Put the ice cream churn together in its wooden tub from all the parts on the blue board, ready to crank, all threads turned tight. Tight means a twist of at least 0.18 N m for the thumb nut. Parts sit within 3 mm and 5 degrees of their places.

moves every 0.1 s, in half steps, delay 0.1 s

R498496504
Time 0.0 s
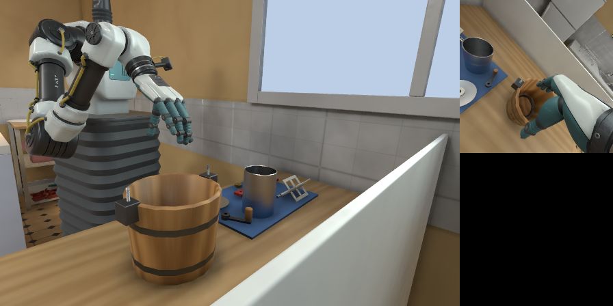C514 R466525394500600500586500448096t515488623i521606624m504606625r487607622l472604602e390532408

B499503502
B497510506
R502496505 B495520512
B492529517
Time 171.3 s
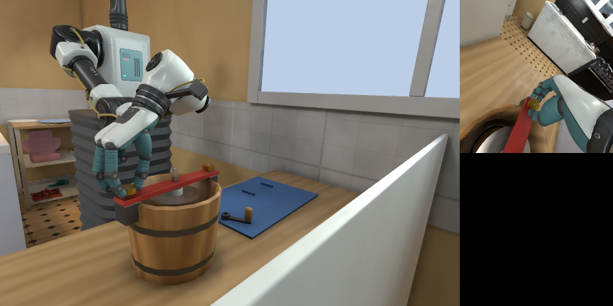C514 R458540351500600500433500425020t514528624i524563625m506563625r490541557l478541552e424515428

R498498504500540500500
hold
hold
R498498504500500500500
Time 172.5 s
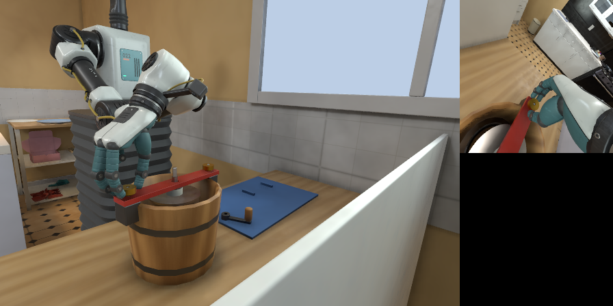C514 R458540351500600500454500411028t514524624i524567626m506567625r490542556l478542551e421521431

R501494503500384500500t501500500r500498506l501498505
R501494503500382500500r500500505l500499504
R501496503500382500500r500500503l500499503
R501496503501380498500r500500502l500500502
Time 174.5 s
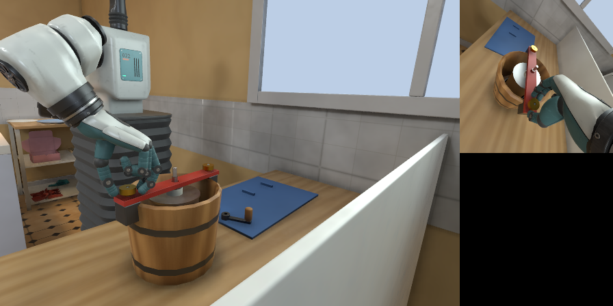C514 R459541351500600500586500552031t515524624i524570626m506569625r490541566l479539560e402507404

R498494504498518499500t500505500i500494500m500495500
R500494504500528500500t500499500i500494500m500495500
R500496504500548500500i500499500m500495500
R499496502499568502500t501507499i499497499m500498499l500500499
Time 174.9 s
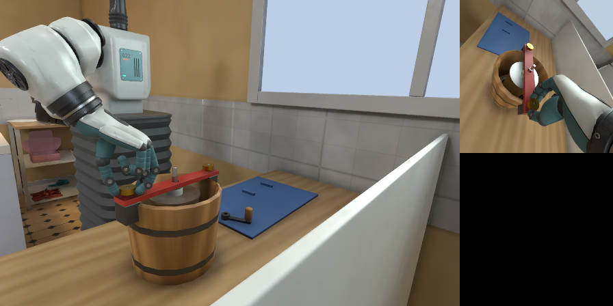C514 R459540351500600500593500538024t514525625i524563626m506563626r490541566l479539560e398513406

R497496503499584502500t502515497i499496498m500498498r500500497l500500498
R498496504500596500500t502518495i499493497m500495497l501500497
R501494503498604499500t502514496r500500497
R501494503498608499500t503514496i499492498m500493497r500500497l501500497
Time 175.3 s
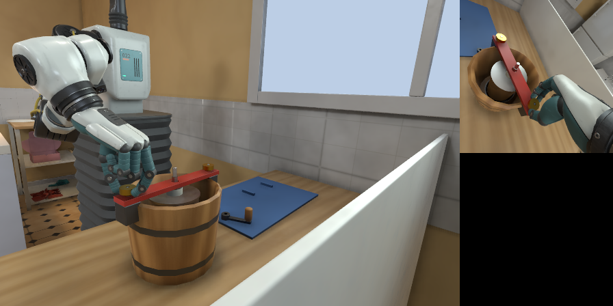C514 R458540351499600500599501488020t514529624i524564626m506564625r490541564l479539558e393523412

R503494503500608500500r500500497
R503494503500608500500r500500497l500500498
R501494503499610502500r500500497l500500498
R501494503499610502500
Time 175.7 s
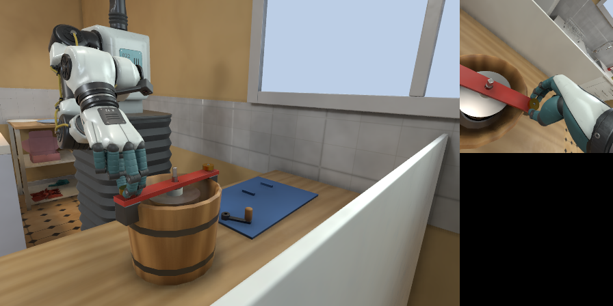C514 R458540351500600501564500423020t514528624i524563626m506564625r490540560l479539555e400530424

R501494503499610502500r500501497l500501498
R501494503499608502500
R501494503499606502500
R501494503499604502500t504514496r499501499l500501499
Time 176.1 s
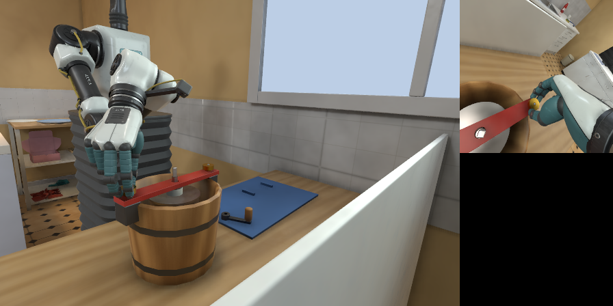C514 R458540351501600500494500400020t514528624i524563626m506563625r490541557l479540552e414527432

R501496503499594502500
R501496503499584502500
R501496503501576503500r500502499l500501499
R501496503502566501500
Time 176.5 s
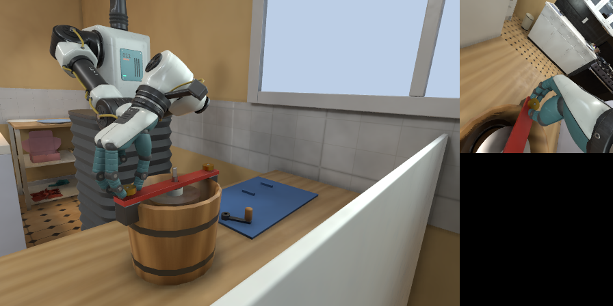C514 R458541351500600499434500425020t514528624i524563626m506563625r490542557l478541552e424516429

R499496502502540501500
hold
hold
hold
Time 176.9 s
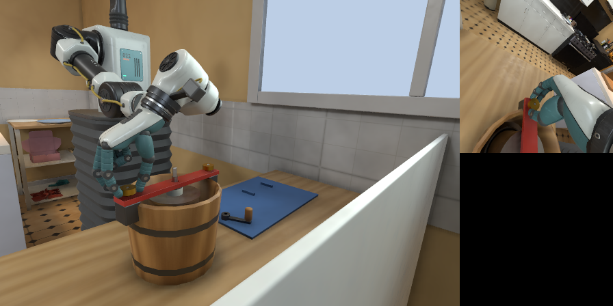C514 R458541351500600499414499449020t514528624i524563626m506563625r490543556l478542551e428506425

R499496502502474501500t502507499i499496499m500497499
R499494502502448501500t499500500i500499500m500499500
R500494504501424498500t500498500i500502500m500502500
R500494504501410498500t500497500i500504500m500505500
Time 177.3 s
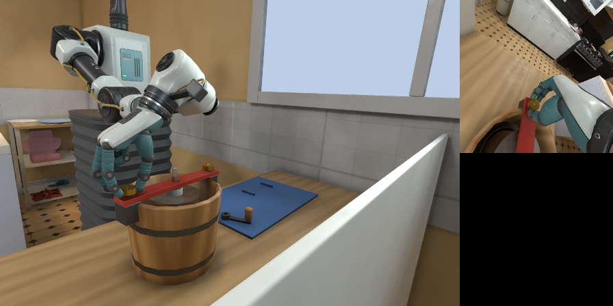C514 R458540351500600500424500435022t514527625i524563626m506564625r490543556l478542551e426511427

R500494504500398500500t500497500i500505500
R500494504500390500500i500503500
R498494504500384500500t500499500i500503500r500499502l500499501
R499496502500382500500t501500500m500501500r500498506l501498505
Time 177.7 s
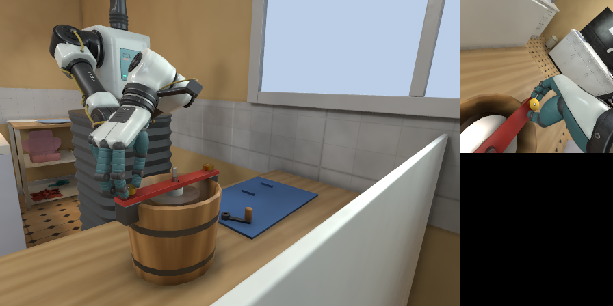C514 R458540351500600501482501402030t514524625i524568626m506568625r490543556l478542551e416525432

R501496503500382500500r500498504l500498504
R501496503500380500500r500498506l500500504
R500496504500380500500r500499505l501499504
R500496504501382498500l501499504
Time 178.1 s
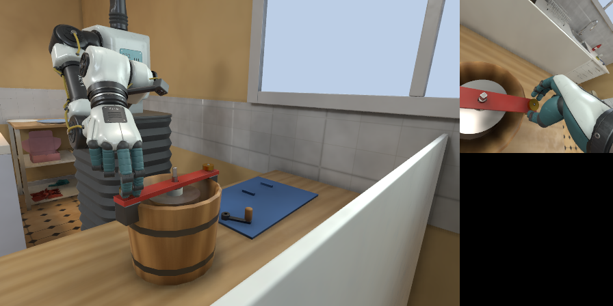C514 R458540351499600500560501420031t515524625i524570626m506569625r490541561l478540555e402530425

R500496504503382499500i499500500r500500502
R499496502503384499500r500500501
R499498502503394499500l500500501
R499498502503406499500
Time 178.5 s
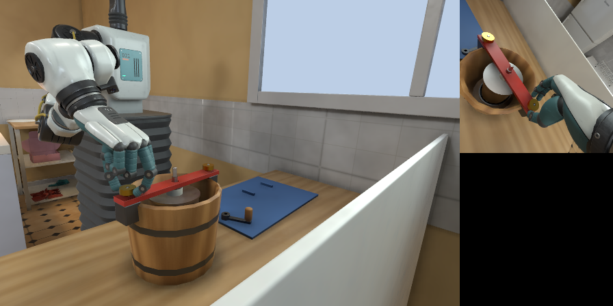C514 R458540351499600499600501499031t515524625i523570626m506569625r490540566l479539559e395519409

R498498504503420499500
R498498504501434498500
R500498504501460498500
R498496504500484500500
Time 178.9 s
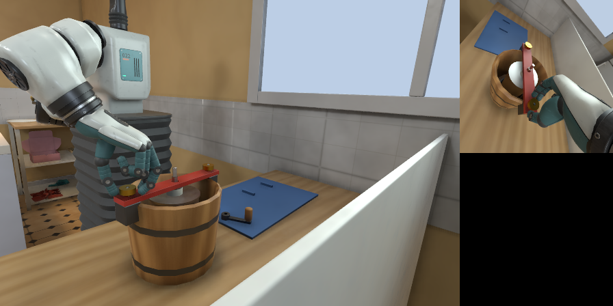C514 R459541351500600500589500546031t515524625i523570626m506569625r490540566l478539560e401509404

hold
hold
R500496504
R500496504500502500500t500506500i500494500m500495500
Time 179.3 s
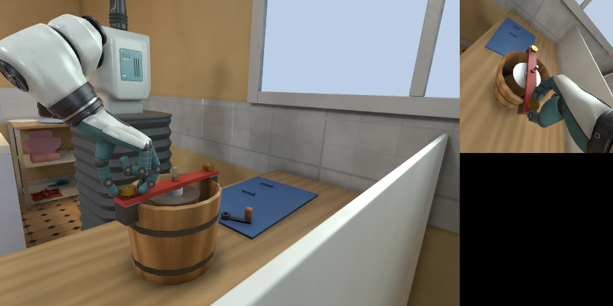C514 R458541351500600500585500552031t515524625i523570626m506569625r490540566l478539560e402507404

R500496504500506500500
R498496504500514500500t500506500i500494500m500495500
R500496504498522499500t500500499i500493499m500495500
R500496504498538499500t501504499i500497499m500499500
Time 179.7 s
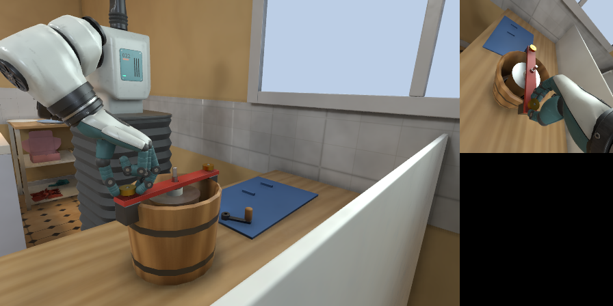C514 R458541351500600500588500548024t514527625i523565626m506565625r490540566l478539560e401509404

R498496504499558502500t502510498i500496499m500497499r500500499l500500499
R499496502500578500500t502517496i499496498m500496497r500500497l501500497
R499494502500590500500t502512497
R501494503500600500500r500500497l501501497
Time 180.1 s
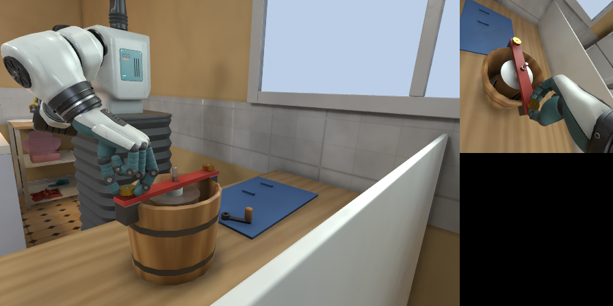C514 R458541351500600500600500504021t514528624i524563625m507564625r490540564l479539558e393522410

R501494503500606500500t502511497i499494498m499494498r500500497l501501497
R501494503498608499500t502512497i499492498
R501494503497608501500t502514496m499493498r500500497l500500498
R501494503499608502500l500500498
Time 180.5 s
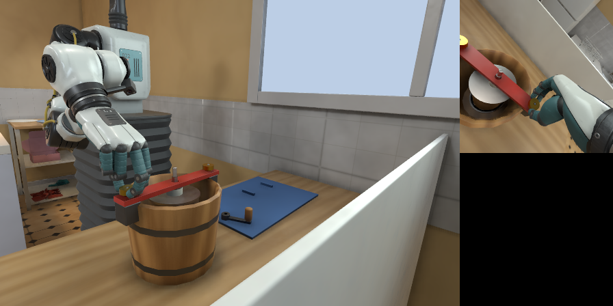C514 R458541351500600500577500436020t514529624i524563625m506564625r490540561l479540554e398530423

R501494503499610502500m500494498r500501497l500500498
R501494503499608502500l500501498
R501494503499610502500
R501494503499606502500r499501499
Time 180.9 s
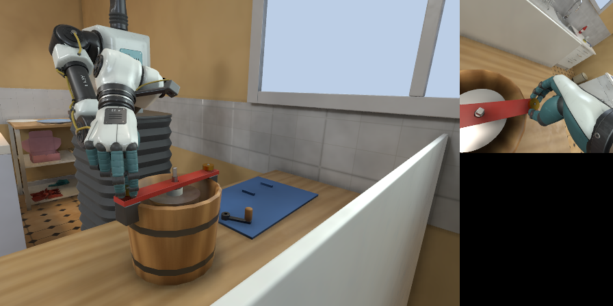C514 R458541351500600500521500402020t514529624i525563625m506564625r490541558l479540552e409530431

R499494502499606502500
R499494502499598502500t503514496i498493498r500501499l500501499
R498496504499588502500
R498496504499580502500
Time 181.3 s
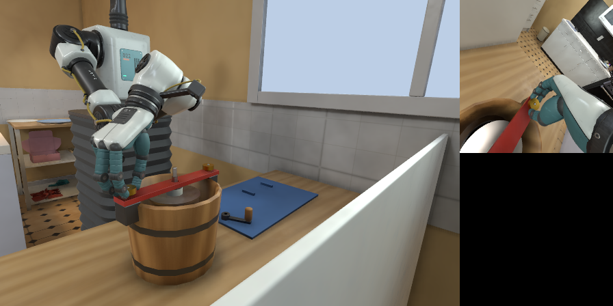C514 R458541351500600500451500413020t514529624i524563625m506564625r490542557l478541551e421520430

R499496502500572500500
R498496504500552500500t503512497i499494498m500495498r499501499
R498496504500528500500t503510498m500496499
Rm500496498
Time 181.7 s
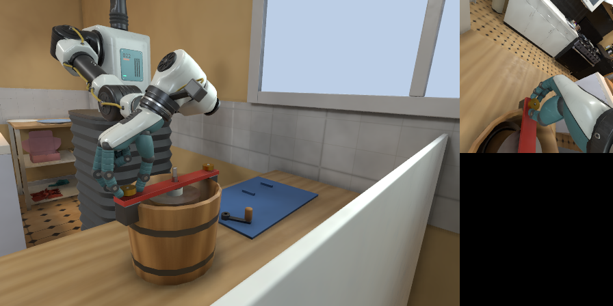C514 R458541351500600500416500446020t514528624i524563625m506564625r490542556l478542551e428508425

hold
Rt502511497
R499496502500494500500t501508498i499496499m500497499
R499496502500474500500t500503500i500499500m500499500
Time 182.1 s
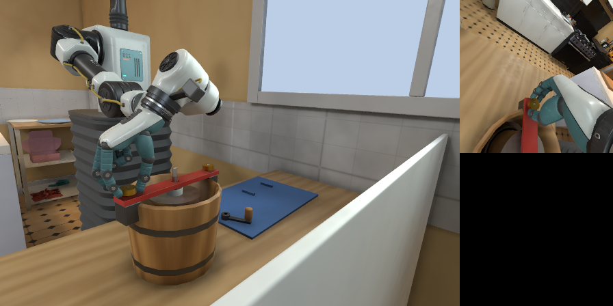C514 R458541351500600500414500449020t515528624i524563625m506564625r490543556l478542551e428506424

R498494504500448500500t500499500i500501500m500501500
R500494504500426500500t500497500i500503500m500503500
R500494504500412500500t500496500i500504500m500505500
R500494504500398500500
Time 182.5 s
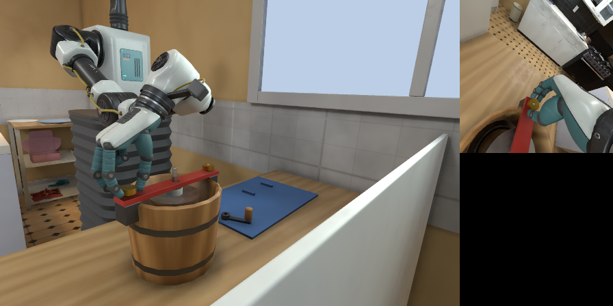C514 R458540351500600500440500420026t515525625i524566625m506566625r490543556l478542551e422519430

R499494502500390500500i500503500m500502500r500499502l500499501
R499494502500386500500t500500499r500499504l500498504
R501496503500382500500t500501500l501497504
R500496504500380500500m500501500r500499506l501499505
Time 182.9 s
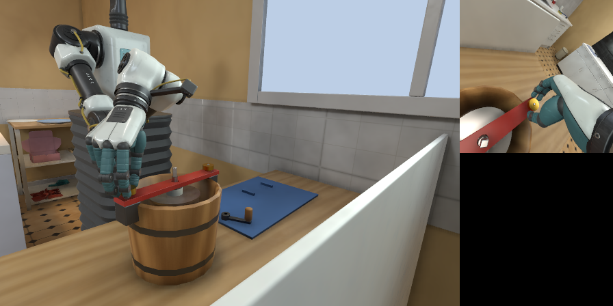C514 R458540351500600500512500401031t515523624i524569625m506569625r490542559l478540553e409529430

R500496504501380498500r500500504
R501496503501380498500r500500503l500500503
R501496503501382498500r500500502
R498496504503382499500r500500502l500500502
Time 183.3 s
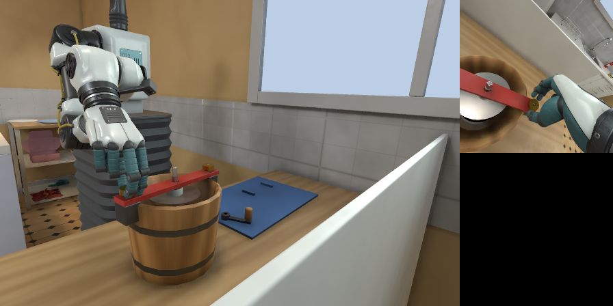C514 R458540351499600500575500434031t515524625i524569625m506570625r490541563l478539557e398530422

R498498504503384499500
R499498502501394498500r500499501l501500501
R501498503501406498500r500499501
R498498504502420501500
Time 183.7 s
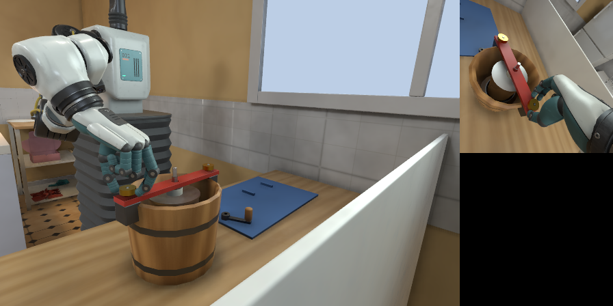C514 R459540351500600499600500507031t515524625i524569625m506570625r490541565l478539559e394519409

R498498504502434501500
R498496504501460498500
hold
R498496504
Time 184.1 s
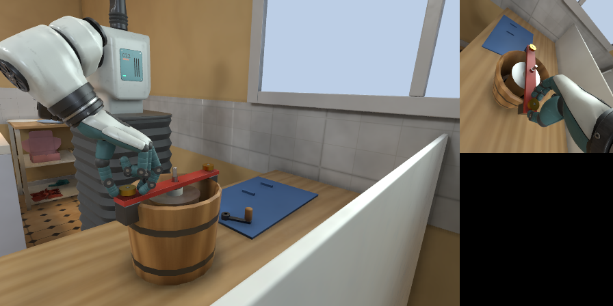C514 R459541351500600500586500552031t515524625i524569625m506570625r490540566l479539559e402507404

hold
hold
R500498504499504502500t500506500i499495500m500496501
R500496504499508502500
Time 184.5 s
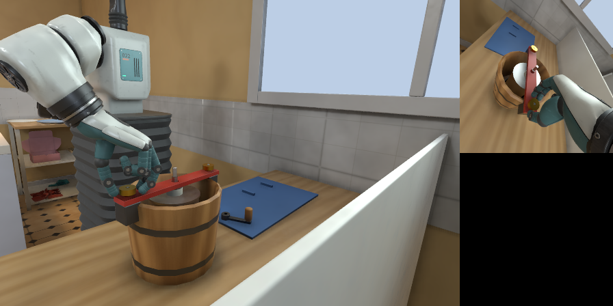C514 R458541351500600500586500552030t515524625i524569625m506570625r490540566l479539559e402508404

R500496504500518500500t500506500i500495500m500495500
R501496503500528500500t500501499i500495500m500494499
R500496504500548500500i500499500m500494500
R498496504498566499500t501504499i500498500m500499500
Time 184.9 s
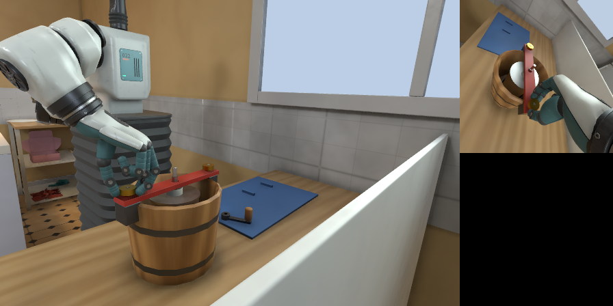C514 R458541351500600500591500541023t514527625i524564626m506564626r490540566l479539559e400511405

R498496504498584499500t502511498i499497499m500499499r500500499
R498496504500598500500t502517496i499494498m500496497r500500497l500500497
R500496504500604500500t503518495i499492497m500493496l501500497
R501494503500606500500r500500497
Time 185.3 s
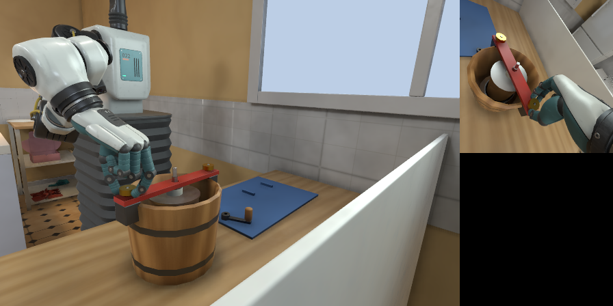C514 R458541351500600500599500487021t514528624i524564626m506564626r490540565l479539559e393523412

R501494503500610500500t503515496i498491497m500492497r500500497l501501497
R501494503499610502500
R501494503499608502500i498492498r500500497l500500498
R501494503499610502500t504516496r500501497l500500498
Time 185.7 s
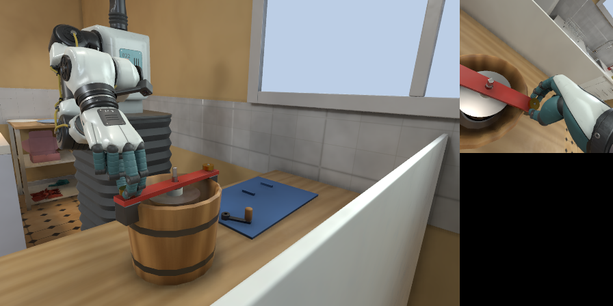C514 R458541351500600501564500423020t514529624i524564625m506564625r490540561l479540555e400531424

R501494503499610502500
R501494503498608504500
R501494503498606504500r500501498l500501498
R501496503499602502500
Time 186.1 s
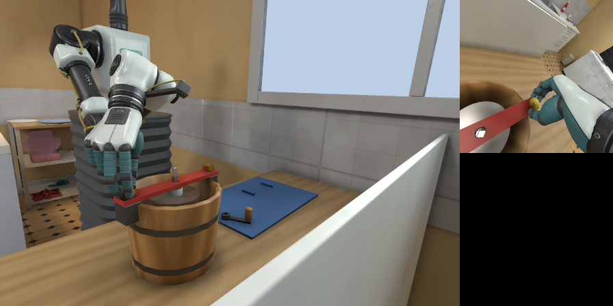C514 R458541351501600501493501400020t514529625i524564626m506564625r490541558l479540553e414527432

R499496502499592502500
R499496502499586502500r500501499l500501499
R499496502499576502500
R499498502501566503500
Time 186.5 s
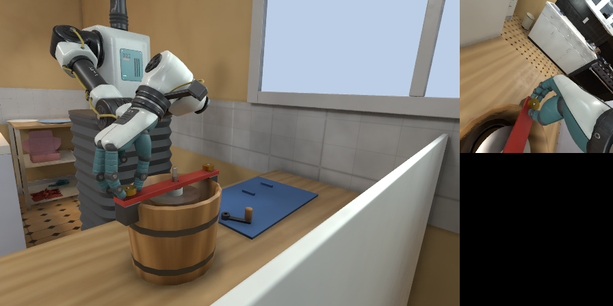C514 R458541351501600500434500425020t514529625i524563626m506563625r490542556l478541551e424516428

R499498502502540501500
hold
hold
hold
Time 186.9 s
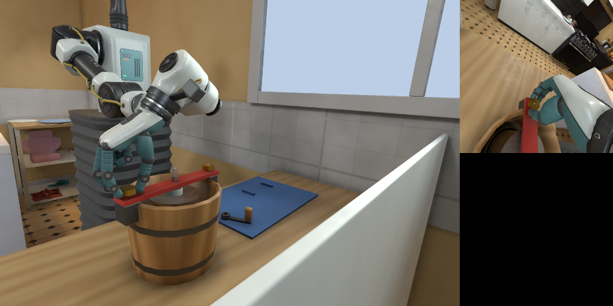C514 R458541351500600500414500449020t514529625i524563626m506564625r490542556l478542551e428507424

R499496502500476500500t502508498i499496499m500497499
R499494502500448500500t499500500i500499500m500499500
R498494504500424500500t500498500i500502500m500502500
R500494504500410500500t500497500i500504500m500504500
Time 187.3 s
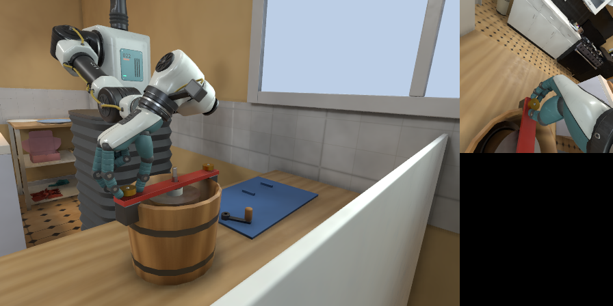C514 R458541351500600500424500436022t514527625i524564626m506564625r490542556l478542551e426512427

R500494504500400500500t500496500i500506500m500506500r500499502l500499501
R500494504500390500500t501497500r500497503l501498505
R498494504500384500500t501499500i500502500m500502500r500498506l500499504
R499496502500380500500r500499504l501498504
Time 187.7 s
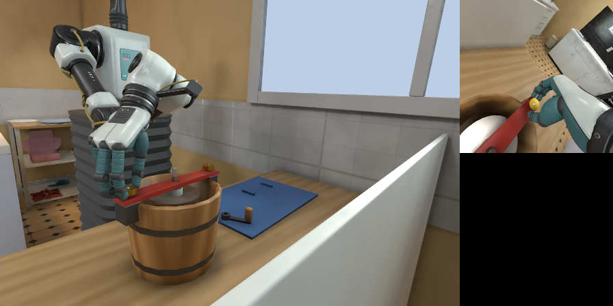C514 R458540351500600501492501400032t514523625i524570626m506570625r490540558l478540554e413528431

R501496503500382500500r500500503l501499504
R501496503500380500500r500500502l501499504
R500496504500380500500r500500502
R500496504501380498500r500500502
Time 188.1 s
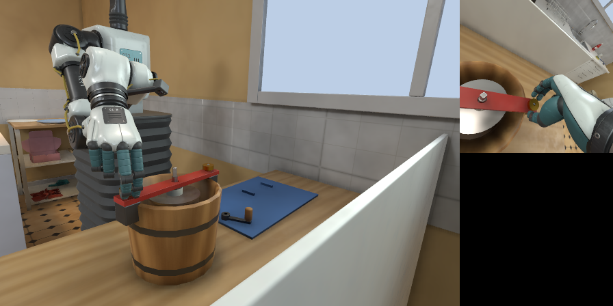C514 R458540351499600500560501420032t514523625i524570626m506570625r490540563l479539558e402530425

R500496504501382498500r500500502
R499496502503384499500
R499498502503394499500r500500502
R501498503503406499500
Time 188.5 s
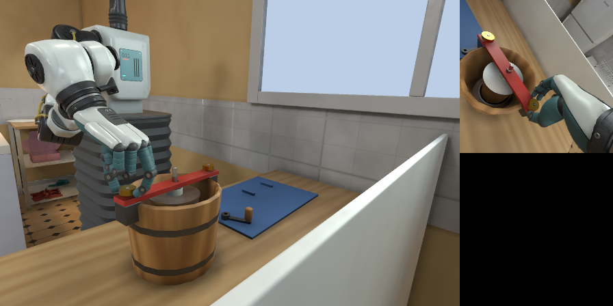C514 R458540351499600499599501490032t514523625i524570626m506570625r490540565l479539559e393523412

R500498504503420499500
R498498504501434498500
R498498504500460500500
R498496504500484500500
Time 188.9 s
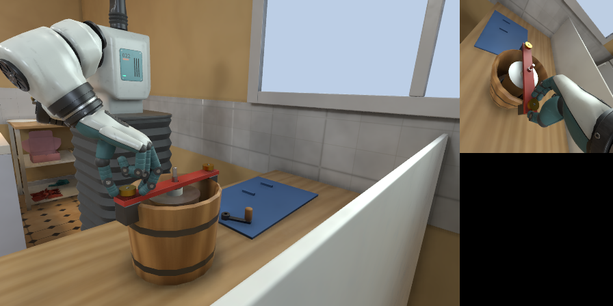C514 R459541351500600500589500546032t514523625i524570626m506570625r490540566l479539559e401510404

hold
hold
hold
hold
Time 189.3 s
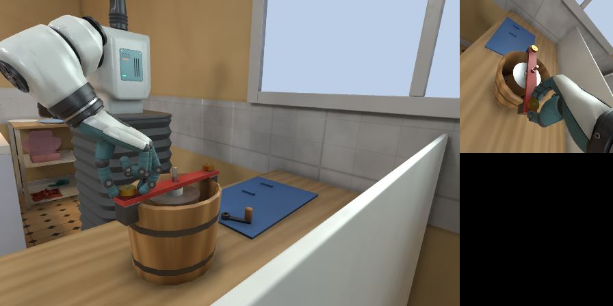C514 R458541351500600500585500552032t514523625i524570626m506570625r490540566l479539559e402507404

Rt501507500i500493500m500495500
R500496504500502500500
R498496504500506500500t500507500i500493500m500495500
R498496504500508500500t500501499i500498499m500495500
R500496504500510500500m500495500
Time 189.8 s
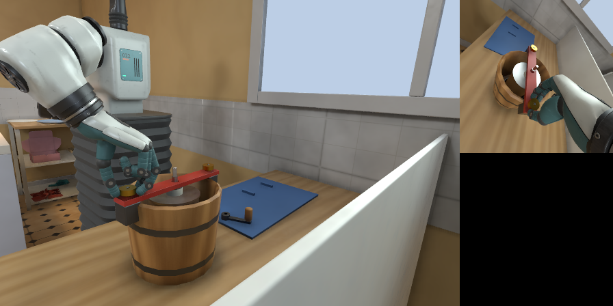C514 R458541351500600500586500550023t515527625i524565626m506565625r490540566l479539559e402508404

R500496504500516500500t502515496i499492498m500495498r500501499
R498496504498524499500t503527491i498487496m500491495r500500497l500501498
R498496504497532501500t504529491i498487496m500491495l501500497
R500496504500538500500t505526492i498488496r500500497l501500497
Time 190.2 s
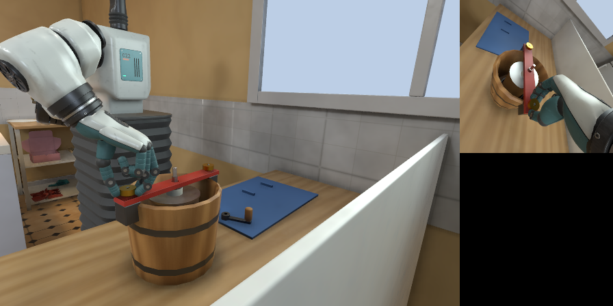C514 R459541351500600500591500541020t513528624i524563626m506563625r491540565l479539559e399511405

R500496504500542500500t506524492r500500497l501500498
R500496504500544500500t507526491i497487496m499490495l500500498
R500496504500542500500t507529490i497485495m499488495r499500497l500500498
R500496504500542500500t508532488i497484494m499487494l500500498
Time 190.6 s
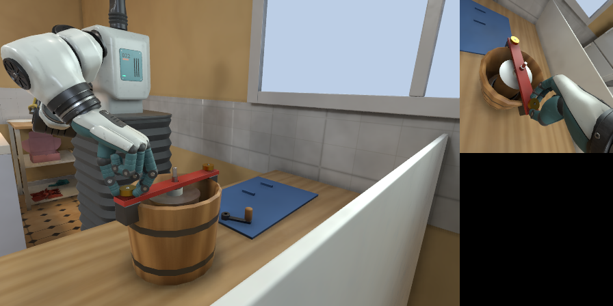C514 R458541351500600500599500513019t512529624i525563626m506563625r491540562l479539555e395518408

R500496504500542500500t508533487i497483494r500500497l500501498
R500496504500542500500i496482494m500487494r500501497l500501498
R500496504499542502500
R502496505497542501500
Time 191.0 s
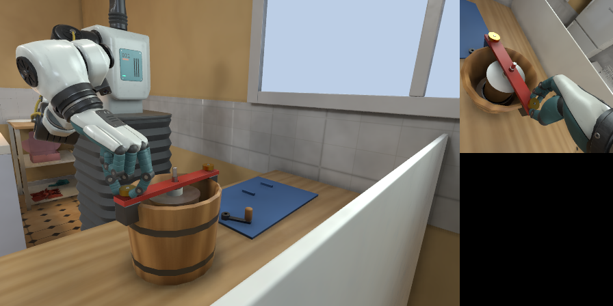C514 R458541351500600500599500484018t513530624i525563626m505563625r490540558l479540553e392524412

R502496505498542499500i497481493r500501499l500501499
R502496505500542500500
R502496505500544500500
R503496503499542502500t508532487r499501499l500501500
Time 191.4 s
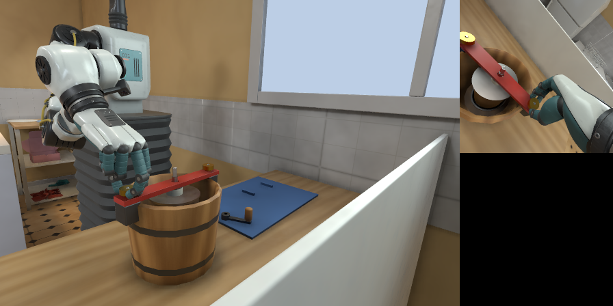C514 R458541351500600500589500455018t513530624i525563626m506563625r490541557l478541551e394528417

R502496505499542502500
R502496505499542502500
R503496503500542500500
R503496503500542500500t509532487r500501500
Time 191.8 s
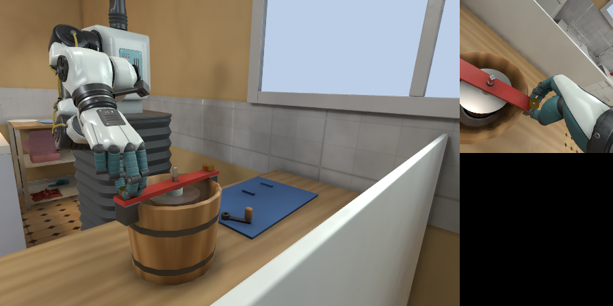C514 R458541351500600500572500431018t513529624i526563626m506562625r490542556l478542551e398530423

R503496503500544500500
R503496503499544502500
R503496503499542502500
R503496503499542502500
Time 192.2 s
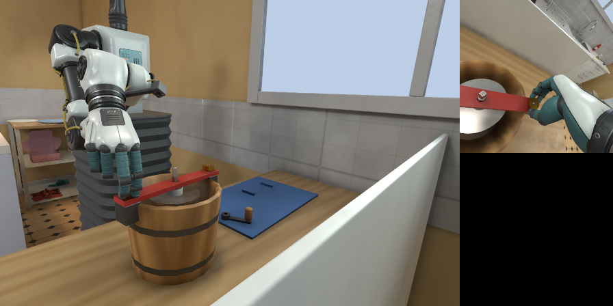C514 R458541351500600500548500412018t514529625i526563626m506562624r490543556l478542551e403531427

R503496503500542500500t509533486i495481493
R503496503500542500500
R503496503499542502500
R503496503499542502500
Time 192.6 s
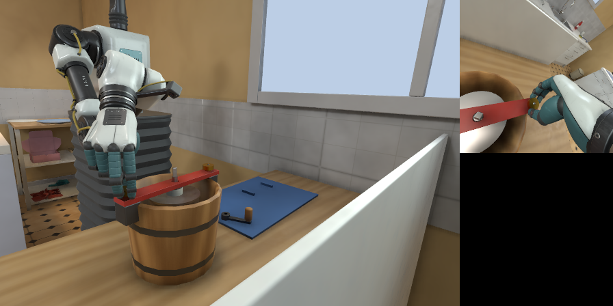C514 R458541351501600500521500402019t515529625i525563626m506562624r490543556l478542551e409530431

R505496502499542502500m500489495
R504496502500542500500
R504496502500542500500
R501498503500494500500
